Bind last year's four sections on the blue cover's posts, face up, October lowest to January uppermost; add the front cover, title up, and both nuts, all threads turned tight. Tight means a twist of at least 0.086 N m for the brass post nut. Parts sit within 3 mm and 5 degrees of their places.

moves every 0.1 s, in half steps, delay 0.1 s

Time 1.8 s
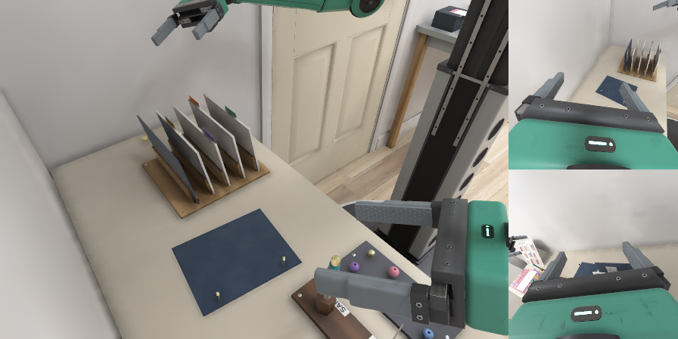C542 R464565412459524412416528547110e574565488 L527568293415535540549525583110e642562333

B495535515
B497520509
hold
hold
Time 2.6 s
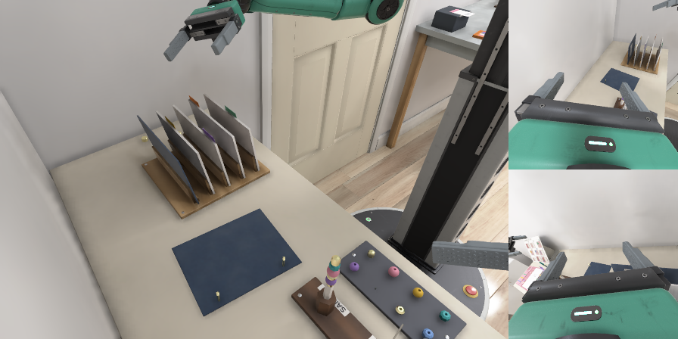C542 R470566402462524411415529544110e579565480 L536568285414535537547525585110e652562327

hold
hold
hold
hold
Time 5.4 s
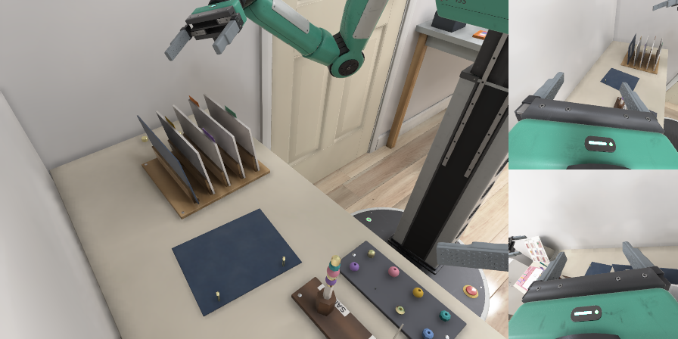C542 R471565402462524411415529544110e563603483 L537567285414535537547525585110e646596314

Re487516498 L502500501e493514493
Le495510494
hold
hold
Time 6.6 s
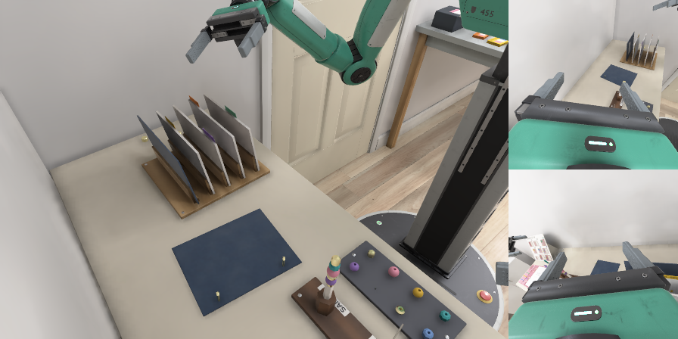C542 R483564396462524411415528544110e569607478 L549568279414534537546525585110e655600308

hold
hold
hold
hold
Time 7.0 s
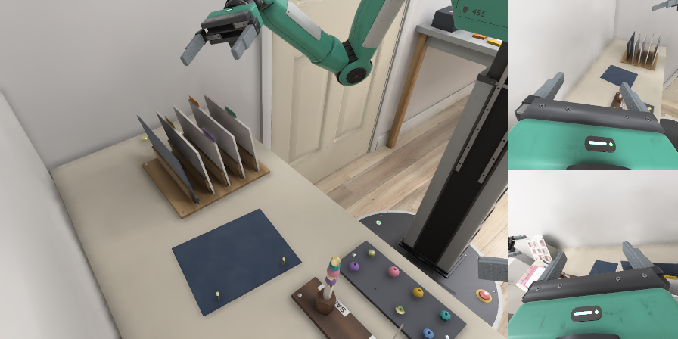C542 R479566398462524411415529544110e569607478 L546568281414535537547525585110e654600309

hold
hold
hold
hold
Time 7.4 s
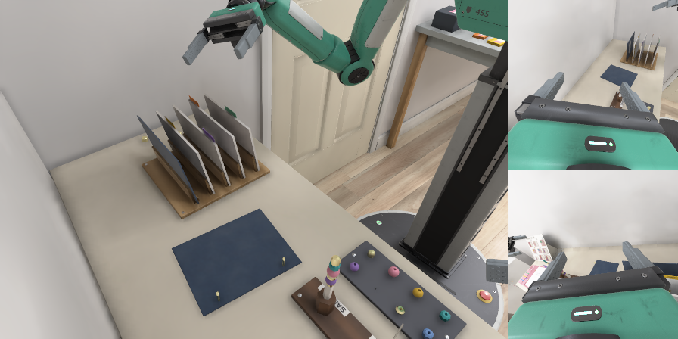C542 R480566397462524411415529544110e569607478 L546568280414535537547525585110e655600308

R506498499502494511500 L505504521492504504500
R508498499504486522497 L506514543481510506492
R510498497504476535500 L503526571467516511500
R511498495506470546496 L503532588457520516486
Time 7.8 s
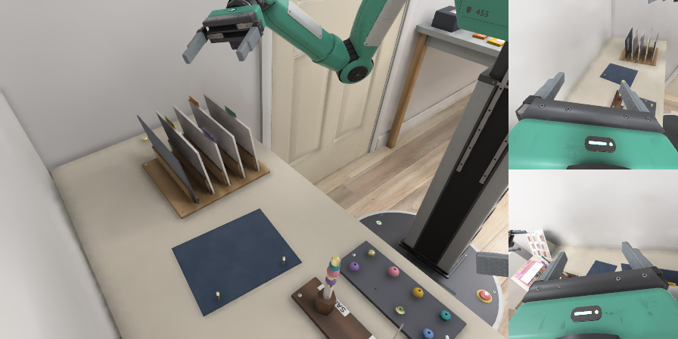C542 R481565397465522409410519539107e569607480 L547570286415536538549534580102e656601310

R510500493506468553500 L502536597448522517500
R510502493505468558497 L500536596443522518494
R510502493504470560500 L500534586442522520500
R511500491503472561497 L501532577442522520493
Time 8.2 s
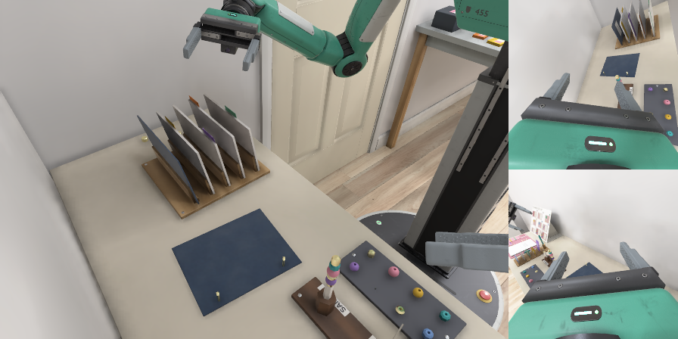C542 R483566395480515403403480517101e566604485 L546577305415539536553566552089e663605318

R514500491502474563500 L501528567442522520500
R515502489502474563497 L500522559442520520494
R518504488500474562500e489502485 L499518549443520521500
R518506488500476562497e488504482 L501514540442520522494
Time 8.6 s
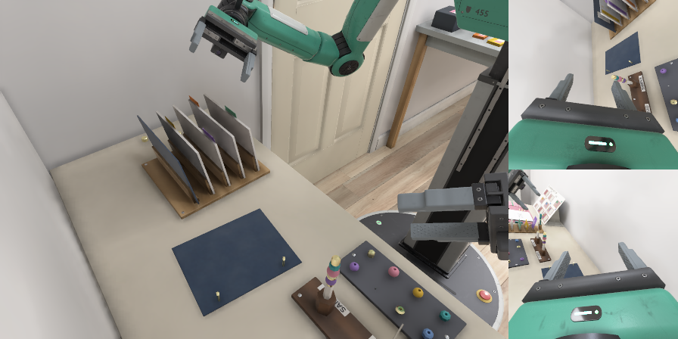C542 R486567393495510401423436498095e563604484 L546583320414541531545589506076e672606322

R521506485499476563500 L501512533442520522500
R524508483499476563497 L501510530444520524495
R530510479499476563500 L503506527444522524500
R531514478500476562496 L504506522444524524495
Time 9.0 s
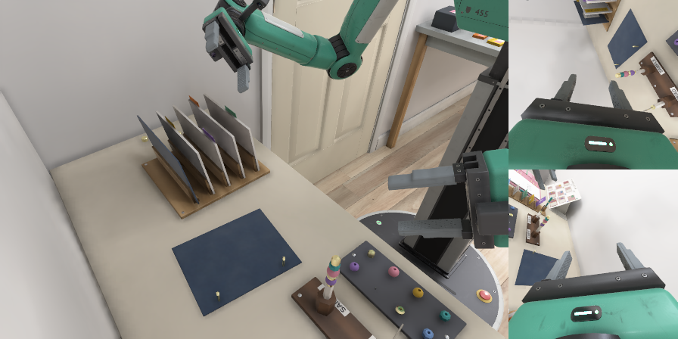C542 R489569390506509401455411489089e561604482 L546586326412539528530590468065e676606321

R535514476500476562500 L504504518444524524500
R536518474500474562497 L504502518445524522495
R539520474500474562500 L506500516445524522500
R540522475500472562497 L505500513444526524495
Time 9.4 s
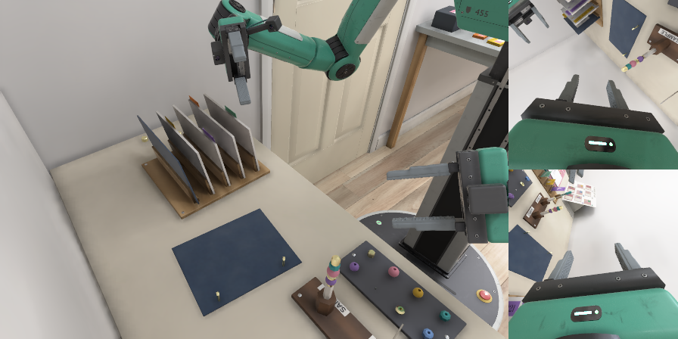C542 R496572384518514403501401486082e559604480 L546587330411535528507572431055e682602314

R540524475500472562500 L506502512444526524500
R540526475500472562497 L506502512445526522496
R541528473501470560500 L506500512445526522500
R540528475501470560497 L507500510445528522496
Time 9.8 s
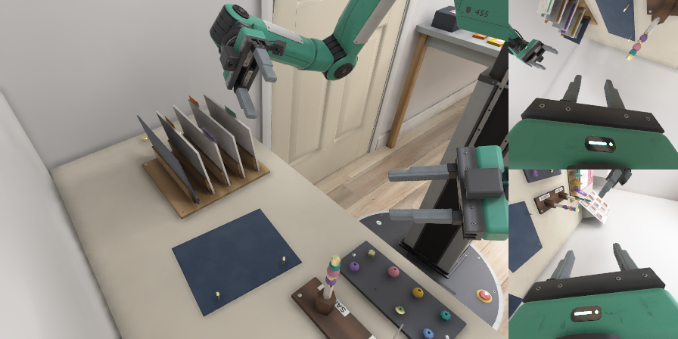C542 R505578378530526408550414492076e556604480 L547587333411532531480533408046e685594301

R538530475501470560500e485496494 L509500509445528522500
R536532477501470560497 L509500509446528523496
R535532478501468560500 L509500509445528522500
R531534481502468558497 L507502507445528522496
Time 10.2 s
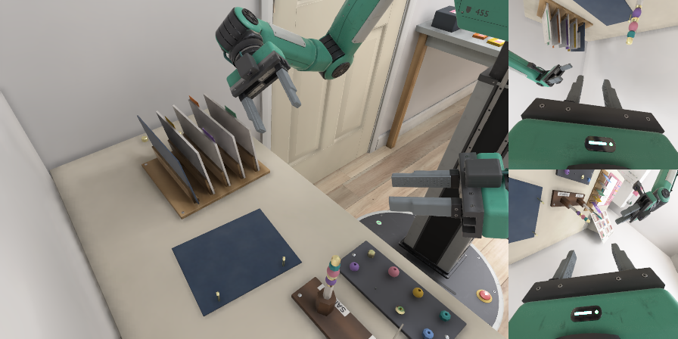C542 R512584373534539415579439504070e554603479 L548588334412531536461497408038e686587292

R527534483502468558500 L504500508445528522500
R523534485502468558497 L504500508446528523497
R521532485502466558500 L506500509445528525500
R516530484501466557500 L507500507446528523496e483452458
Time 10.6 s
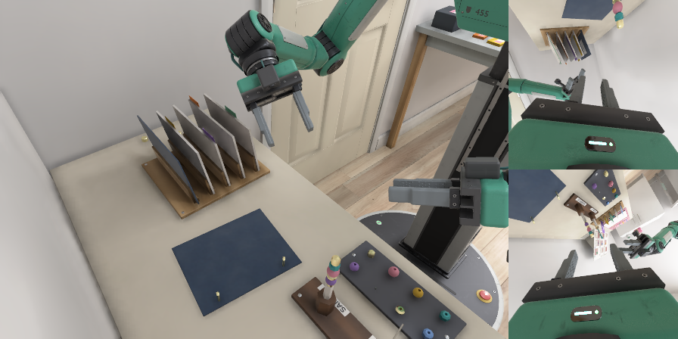C542 R517593369533557425594481527064e547600481 L549589336415532541448451430031e683574279

R512530487501468557500 L504500508445528522500e478452459
R509528487501468557495 L503500507446530523497e474450461
R505526489502468558500 L503500507445530525500
R503524490502466558500 L503500507446530523497
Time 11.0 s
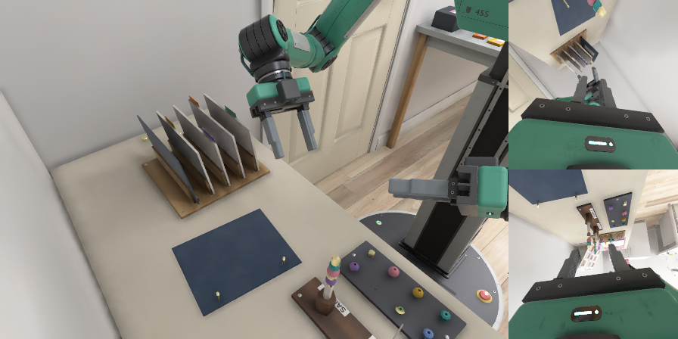C542 R519598366525568431588515546059e544598481 L550589337418534545447424461024e680567273

R500520490502466558500 L503500510446530523500
R499518492504466557495e477488498 L501500508448530524497
R497516490502466556500 L501500508448530524500
R495514489502464556500 L501500508448532524497
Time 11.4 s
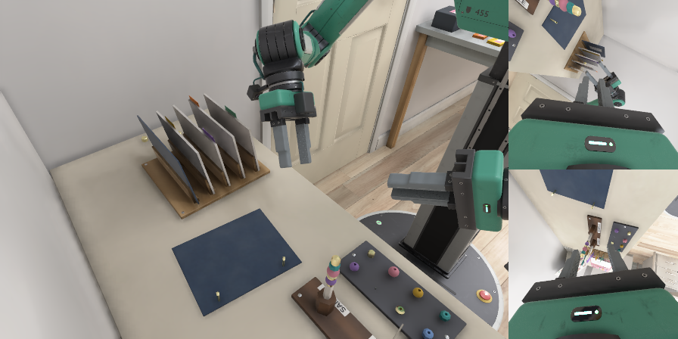C542 R519603363508577437556548567054e537594482 L550590338422538549461408510018e673554265

R494510491502464556500 L500500510448532524500
R493508493502464556496 L500500510448532524497
R493506493502464556500 L500502510449532523500
R493506493502464556500 L501502508449534523500
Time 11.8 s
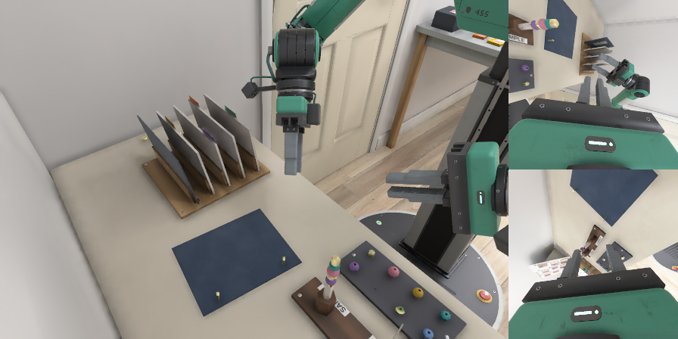C542 R517605361495579439520561577050e533591483 L550590339426543551481413545012e667546262

R493502493502462556500 L501502508449534523500
R495500494503462554496 L504502508449534523497
R497500493505462555500e485486507 L504504508449536523500
R499500494505462555500 L505504506450538521500
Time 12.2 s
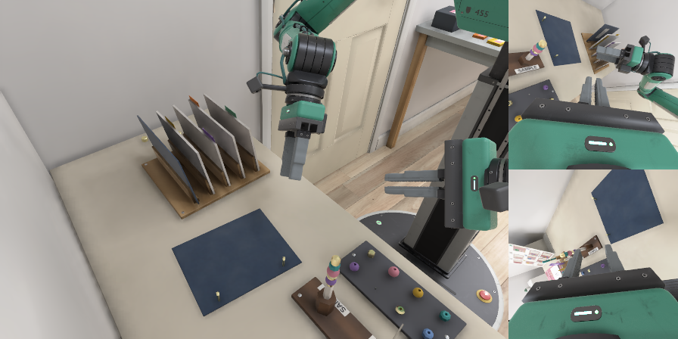C542 R516606359479574437468556576046e528586486 L550591341432551552513438578007e657531258

R502498494504462552500 L504504505450538521500
R504496495504460552497 L505504506450538521493
R505496496506460553500 L506506505452538519500
R508498499506460553500 L509508501453540518500
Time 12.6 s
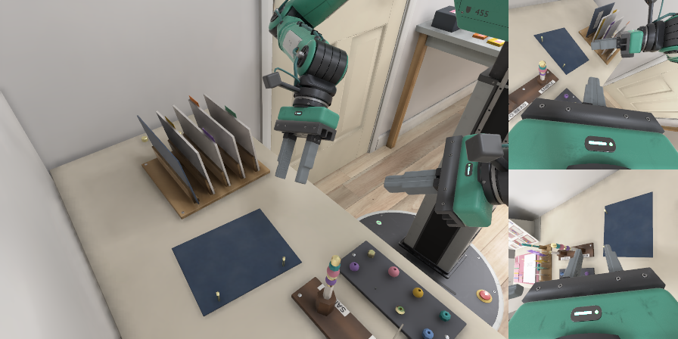C542 R516606358471568432434537566043e525583487 L551592341437558551540468586000e649521258

R511508498504460552500 L509518501454538516500
R512522497505460548500 L507528500461534514500
R507556490504472535500 L507538500477520508500
R500588483504482522497e524526490 L503538500490508503500
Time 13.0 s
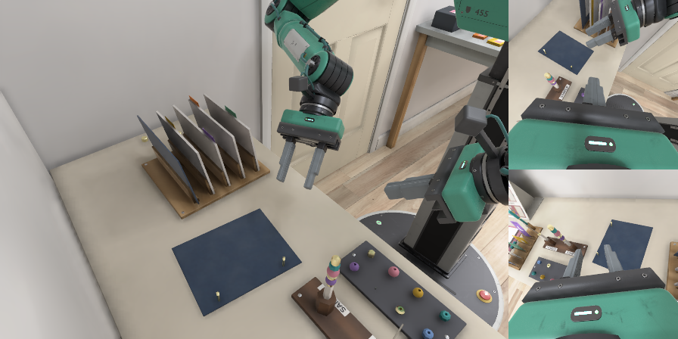C542 R518609357467559426411506544043e522579490 L552597341442566548563499578000e640510260

R497606480e534540483 L503528500
R496600482
R497580488
R497554493
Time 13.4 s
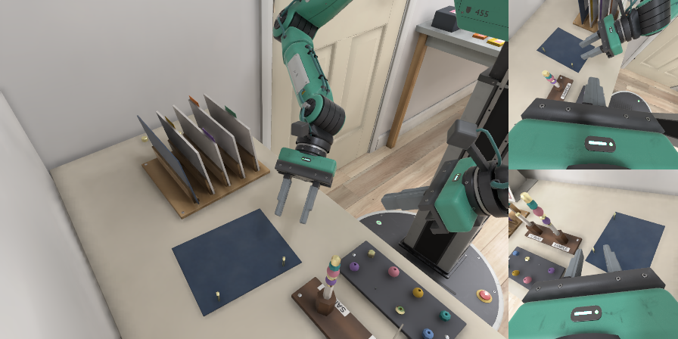C542 R516632353468558425408500540040e529587487 L552602341443567547564500577000e638513260

R498526499
hold
R500498500
hold
hold
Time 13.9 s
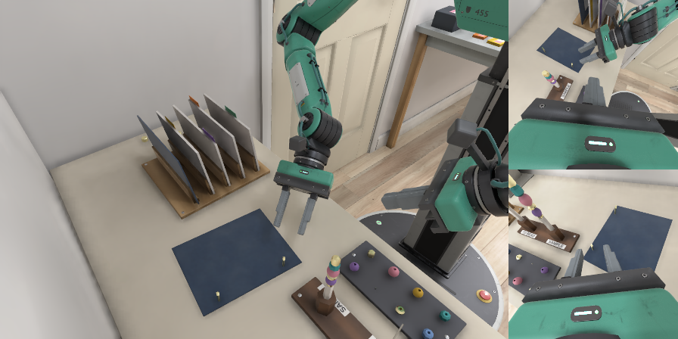C542 R516635352467558425408500540040e530588486 L552602341443567547564500577000e638513260

hold
R503496502 L503498502
L505496504
hold
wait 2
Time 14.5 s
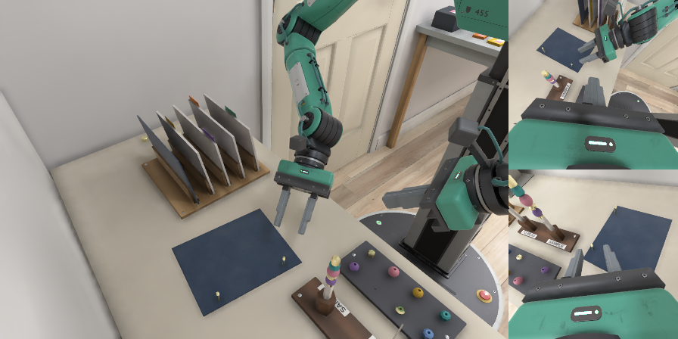C542 R516635352467558425408500540040e530588486 L552601341443567547564500577000e639513260

R500510490499500502497
R498522479
R495534469500500500494
R492540463500500500493
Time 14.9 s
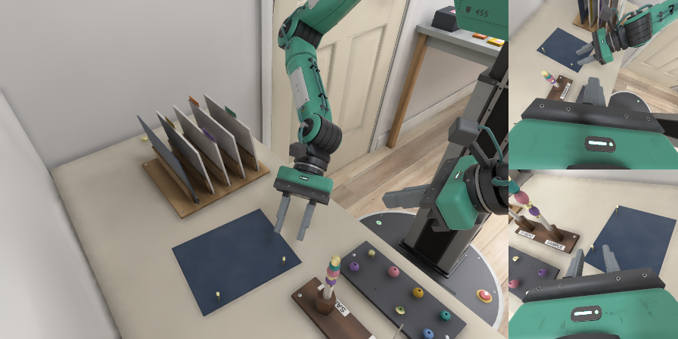C542 R516638349467557425408500540031e531589484 L552601341443567547564500577000e639513260

R491540464
R493536473
R492526477
R493520483
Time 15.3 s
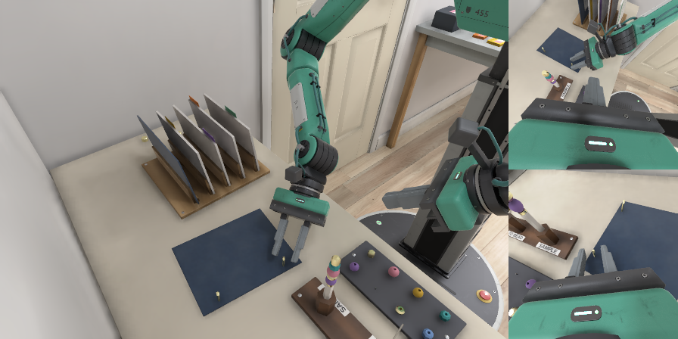C542 R514647342467557425408500540030e533593476 L552601341443567547564500577000e639513260

R497510490
hold
R502500501
R502498501500500500470
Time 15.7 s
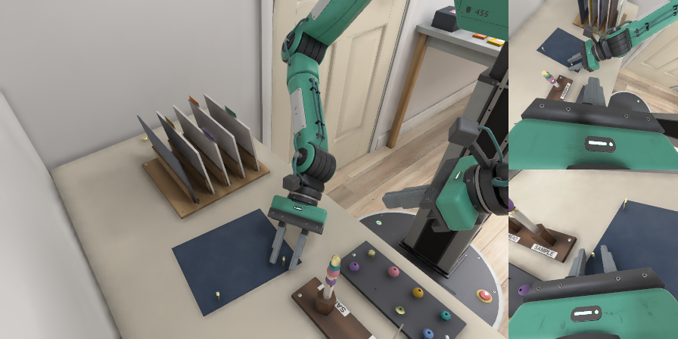C542 R513649340467557425408500540030e533594473 L552601341443567547564500577000e639513260

hold
hold
hold
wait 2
R510494510
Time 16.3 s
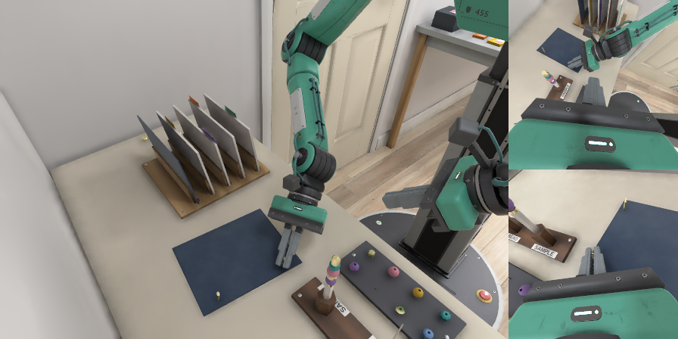C542 R513649340467557425408500540004e533594473 L552601341443567547564500577000e639513260

R520488520
R538488537e520502537
R551494552e532504548
R563498560e539504555
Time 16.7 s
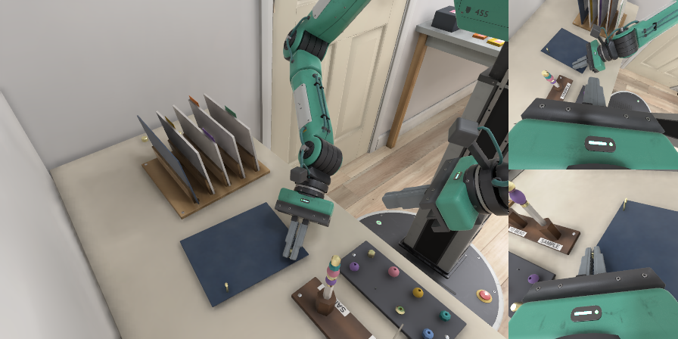C542 R518647346467558425408500540004e535594477 L552601341443567548564500577000e639513260

R563496560500498500500e539502555
R563498560e539498555
R561500559
R561498556
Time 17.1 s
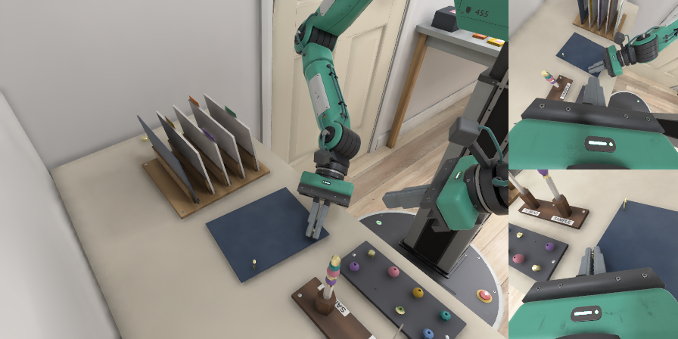C542 R532647360468558425408501539004e545594492 L552601341443567547564500577000e639513260

R556498552
R542504538
R524510522499500502526
R510506510
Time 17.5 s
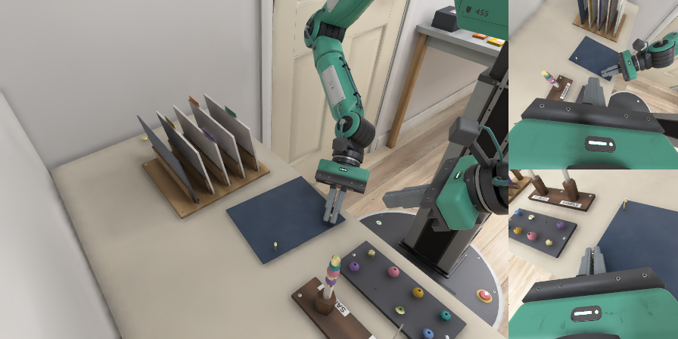C542 R540648367468557425408501540004e551593499 L553601341443567547564500577000e638513260

hold
hold
R502496501
R504478505
R506456512
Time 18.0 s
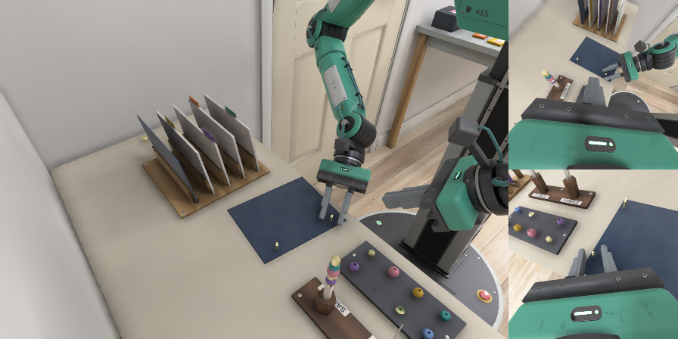C542 R541648368468557424408500540030e553593500 L552601341443567547564500577000e638513260

R504428518502502497500
R501408516503506492506e468474517
R486402502503514485500
R473408486505522476504
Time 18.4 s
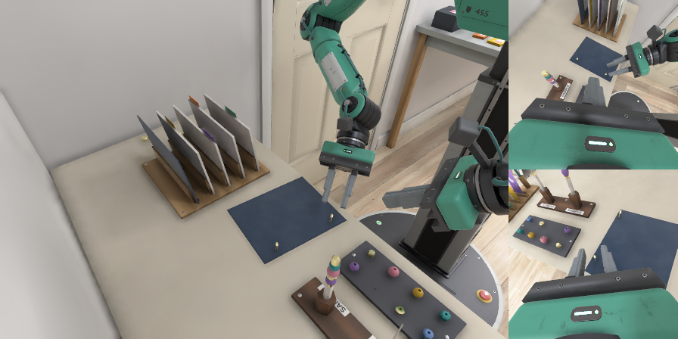C542 R542635371468559426409502541036e548588504 L552601341443567547564500577000e638513260

R464414474505526472500
R463418473505526469504
R462422478505526469500
R461426482507526470503e468512438
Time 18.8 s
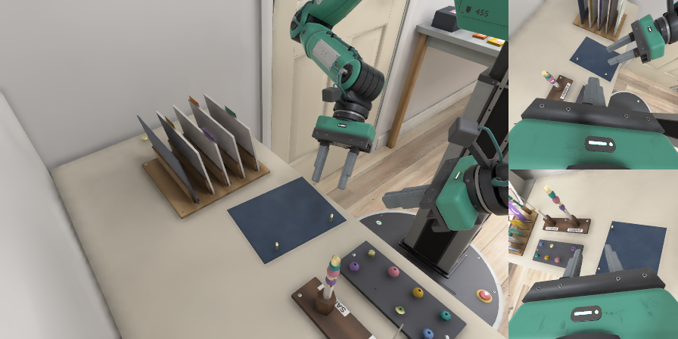C542 R534615367469569434421519558044e537589493 L552601341443567547564500577000e638513260

R464434489507526470500
R465444497505526469500
R463454508505526469500
R462462515507526470500
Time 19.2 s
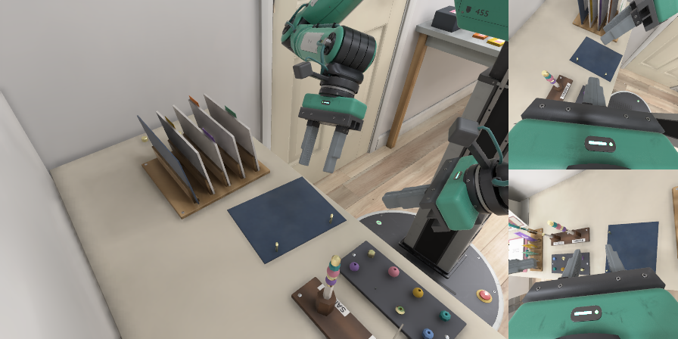C542 R527604365473577442436531571047e533590485 L552601341443567547564500577000e639513260

R461472524507526470500
R461480531507526470500e490496493
R460490538505528472500
R462494542505528472497
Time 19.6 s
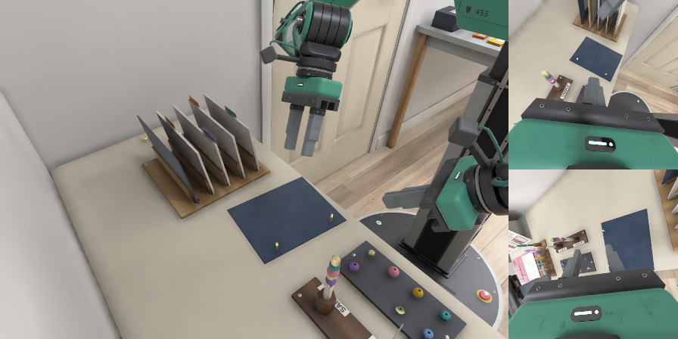C542 R518598369481585450458539582047e529588482 L552601341443567547564500577000e639513260

R462498546507526470500
R462498546507526470500
R463498545507526470500e498492513
R462498546507526470497e499494512
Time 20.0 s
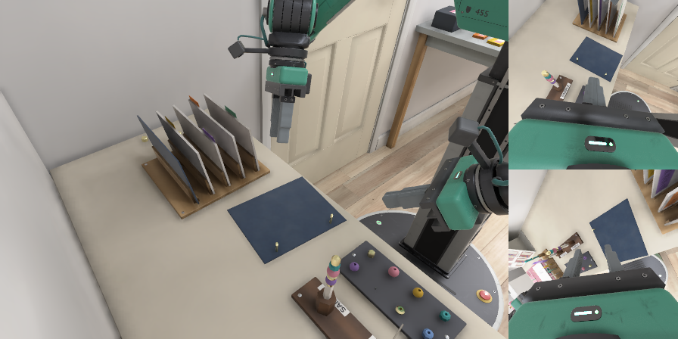C542 R510597378491590457484542589044e528586486 L552601341443567547564500577000e639513260

R463498545507526470500e499494512
R463498545507526470500e497494510
R463496545505526472500
R463496545505526472497
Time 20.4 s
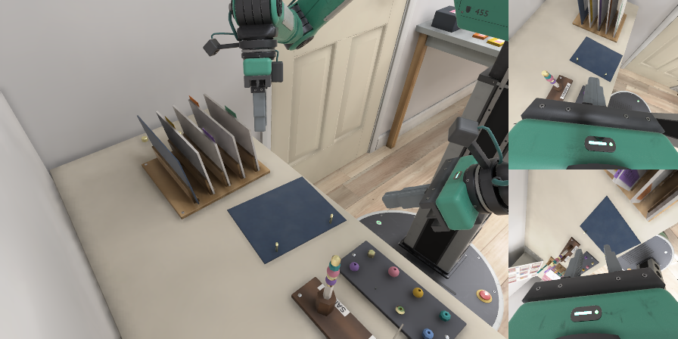C542 R501597389505592462513537592041e528584490 L552601341443567547564500577000e639513260

R463496545507526470500e488484513
R465498546505526469500e480468525
R464496543507526470500e480468525
R463494545507526470497e484476516
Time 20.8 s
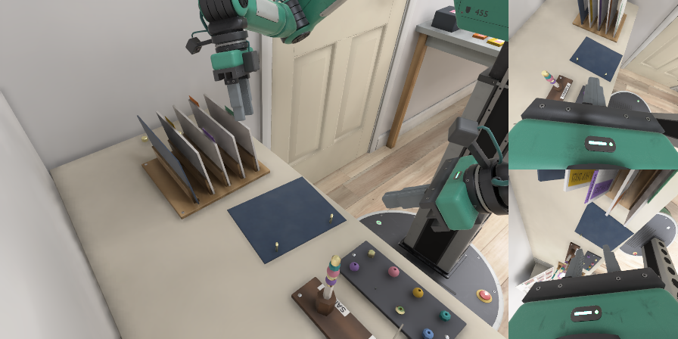C542 R494597397517591463534530589038e526581493 L552601341443567547564500577000e639513260

R464494543507526470500e482468519
R464494543507526470500e479464522
R462494542505526472500e479464519
R462496542505526472497e479462519
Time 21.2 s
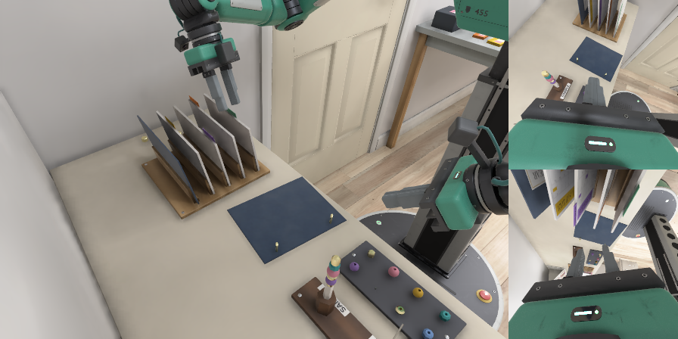C542 R485596407531587463558514580035e522572499 L552601341443567547564500577000e639513260

R463494545507526470500e482468514
R463494545507526470500e487480505
R462500546504526471500e488482503
R459506550505524472500e485470511
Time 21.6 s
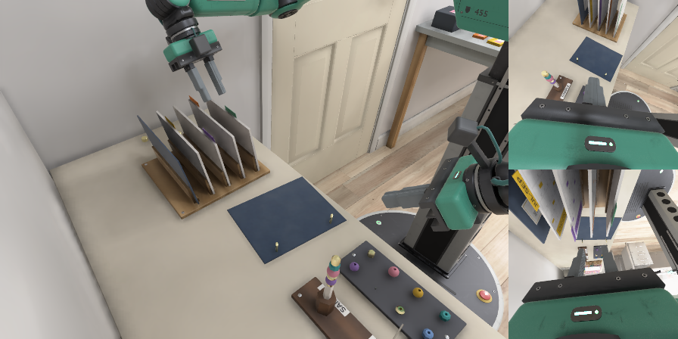C542 R477596415541582460572498570032e520568502 L552601341443567547564500577000e639513260

R459522557505518479500e487472511
R464534558503512485500
R475538549
R487532535501502498500
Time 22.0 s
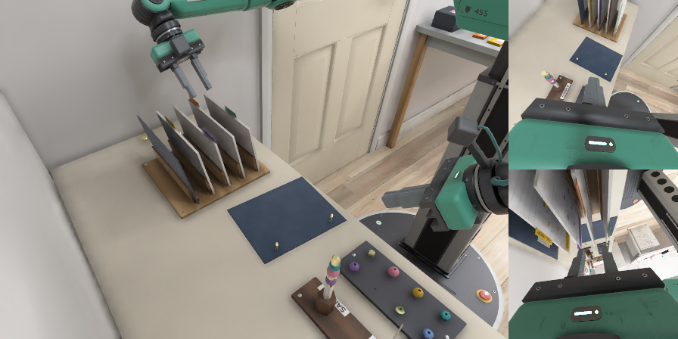C542 R468600426549576456579484559032e518563504 L552601341443567547564500577000e639513260

R497518518
R501504506
hold
hold
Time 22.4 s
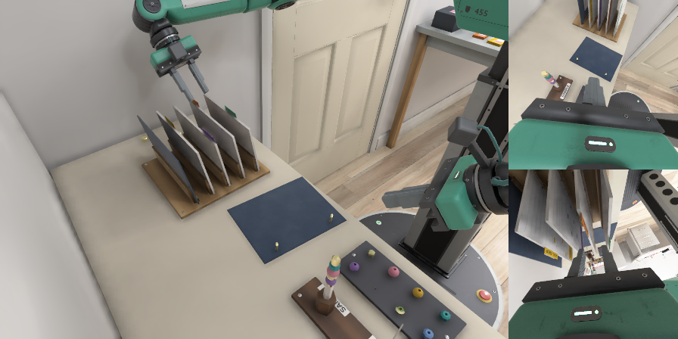C542 R466605431549575456579483559032e519563505 L552601341443567547564500577000e639513260

hold
hold
R504496498
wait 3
R502518504
